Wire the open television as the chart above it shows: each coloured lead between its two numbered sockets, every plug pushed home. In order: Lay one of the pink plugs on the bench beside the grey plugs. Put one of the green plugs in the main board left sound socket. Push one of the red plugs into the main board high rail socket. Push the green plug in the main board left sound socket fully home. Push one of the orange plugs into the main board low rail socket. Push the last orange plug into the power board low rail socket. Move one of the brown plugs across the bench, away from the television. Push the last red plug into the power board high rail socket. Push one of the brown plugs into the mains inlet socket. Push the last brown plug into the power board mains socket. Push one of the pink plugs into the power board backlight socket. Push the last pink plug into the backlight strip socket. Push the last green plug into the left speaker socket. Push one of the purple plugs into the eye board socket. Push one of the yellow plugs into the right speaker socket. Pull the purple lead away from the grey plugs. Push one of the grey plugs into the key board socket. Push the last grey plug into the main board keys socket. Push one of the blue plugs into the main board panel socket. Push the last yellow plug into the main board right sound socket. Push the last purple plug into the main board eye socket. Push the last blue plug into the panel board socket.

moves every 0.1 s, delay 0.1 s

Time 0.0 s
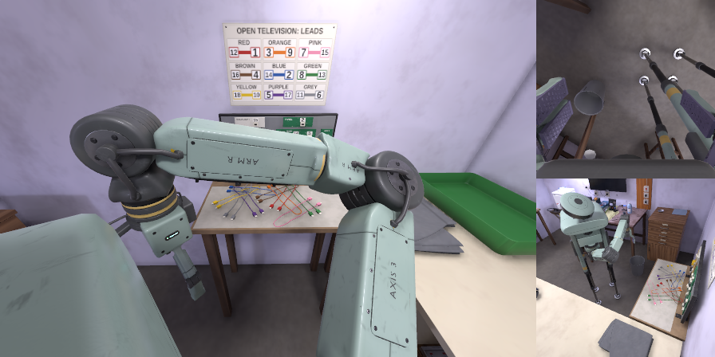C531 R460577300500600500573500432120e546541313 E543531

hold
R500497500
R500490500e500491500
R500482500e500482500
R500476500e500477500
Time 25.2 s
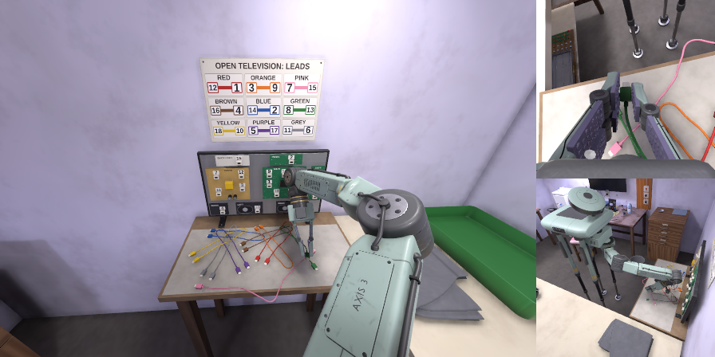C527 R532615352505575434404522518013e555550307 E497527

R512471479498543501500e543508455
R511475483498542501500e544520454
R507481497498541502500e533519462
R502487512498542502500e524519471
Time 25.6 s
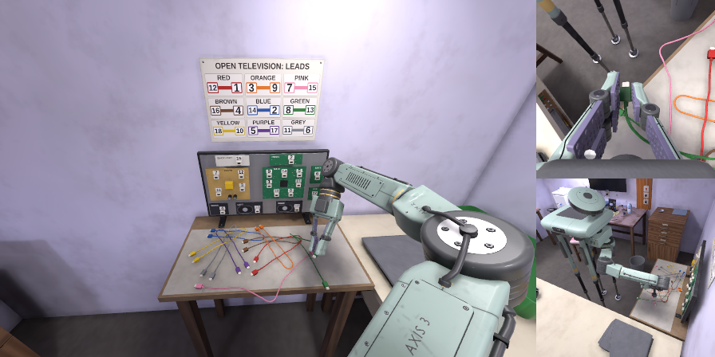C527 R537603344465574442431522569013e570551290 E497527

R498494526498542502500e519524480
R496499534499542502500e518528482
R495500537500542502500e516525482
R494500538500543501500e516529479
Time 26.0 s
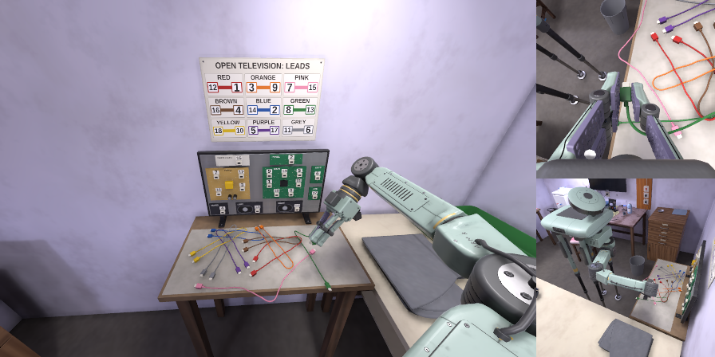C527 R537599352437572471483523596013e579560280 E497527

R493499537501542501500e514524477
R493499538501543502500e510507475
R493499537502542502500e506490473
R493499537502542501500e502478475
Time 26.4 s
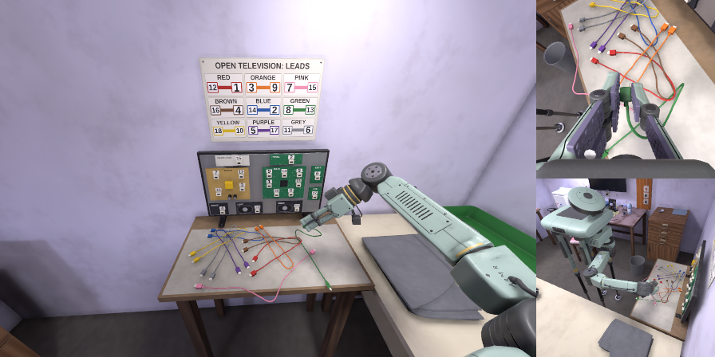C527 R534599368430570513541524588013e584568271 E497527

R492500536502542500500e498473481
R492501536502543500500e494471490
R491500534502538501500e490470501
R491499534502534501500e484465512
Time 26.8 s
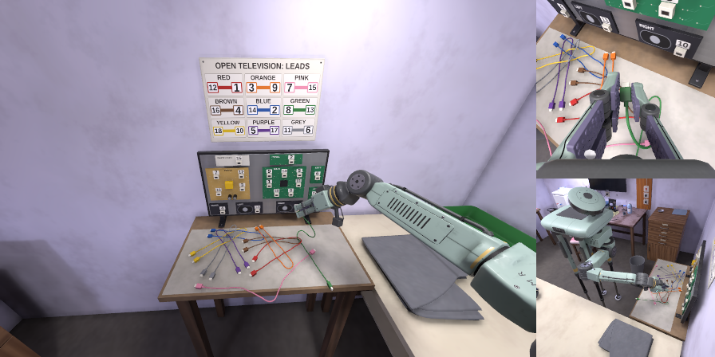C527 R531599384450569552584524549013e583558264 E497527

R492499532502526500500e483473520
R493499531502517499500e487488525
R496500525501509499500e493502522
R498500516e498508515
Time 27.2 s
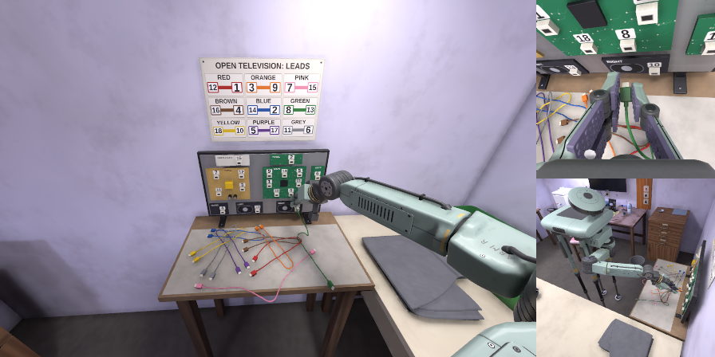C527 R528599398473568569596525514013e578549272 E497527

R499501508e500507508
Re500502503
hold
R499500500
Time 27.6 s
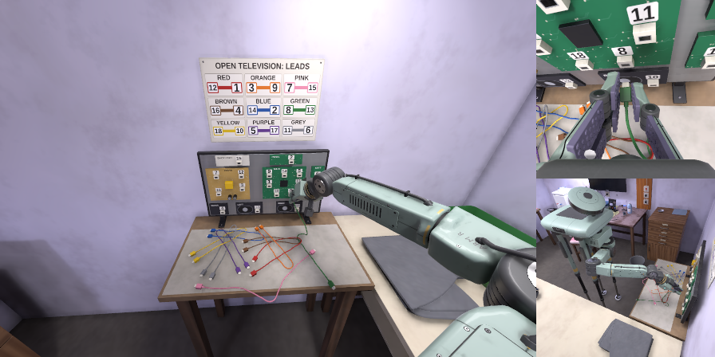C527 R528599402475567569596524511013e577551276 E497527

hold
hold
hold
hold
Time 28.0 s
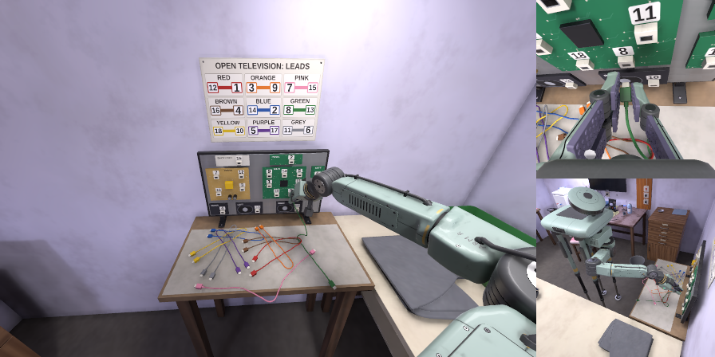C527 R527599402475567570596524511013e577551276 E497527

hold
hold
hold
hold
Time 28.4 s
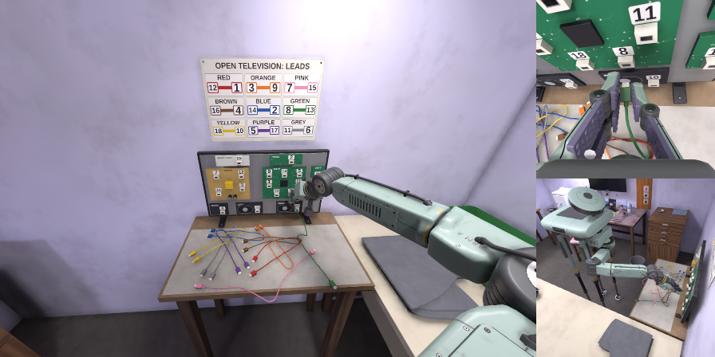C527 R527599402475567570596524511013e577551276 E497527

hold
hold
hold
R500500500500501500500
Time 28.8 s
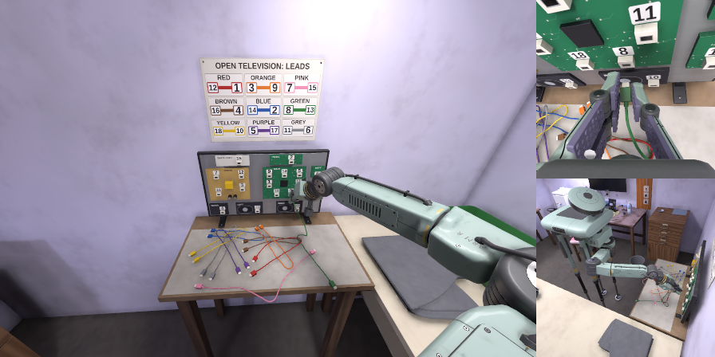C527 R527599402475567570596524511013e577551276 E497527

R499499504499507500500e496495505
R498497507498511500500e492493511
R498497509498509500500e494498511
R499499509e498506510
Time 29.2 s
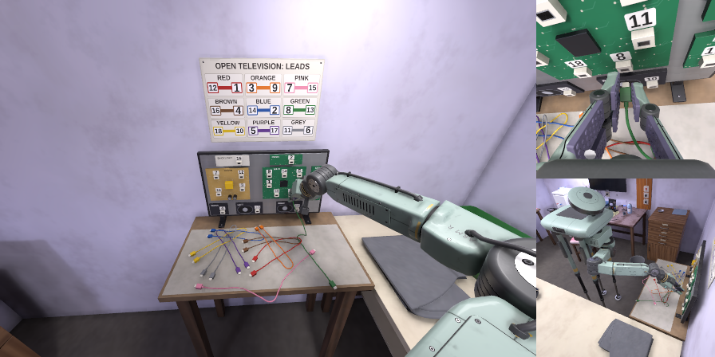C527 R527598404482569570597524501013e576550278 E497527

R500500507e501511508
R500500506e502511506
R499500504e502511505
R499500504e502511505
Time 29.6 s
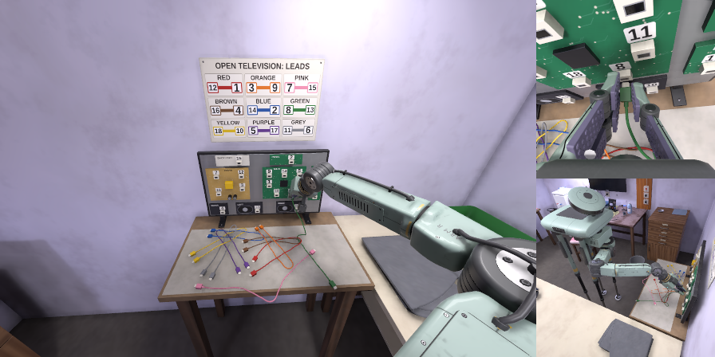C527 R527598407483569570597524499013e575553282 E497527

R500500504e502511504
R500500503e501510505
Re501506502
hold
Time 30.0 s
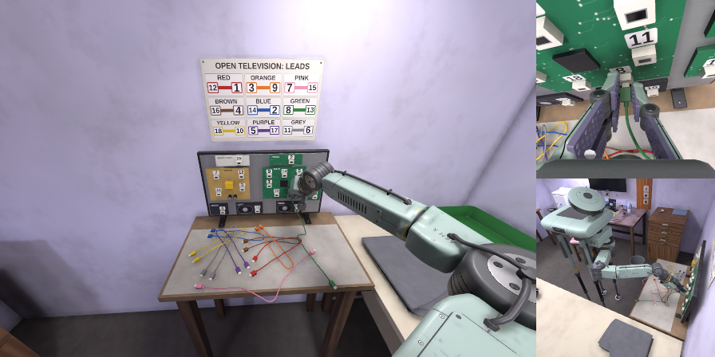C527 R527598408483569570597524499013e576558284 E497527

hold
R500501502
R500501503501500500500
R500501503503501500500
R500501504504501500500
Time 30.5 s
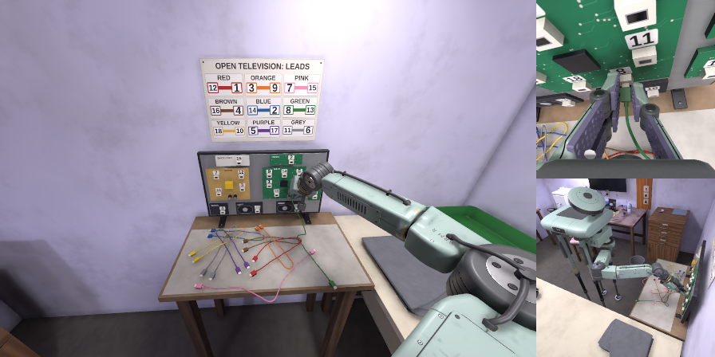C527 R526598409484569571597524499013e576558284 E497527

R500501505504501500500
R499501506504501500500
R500501506504501500500
R500501507
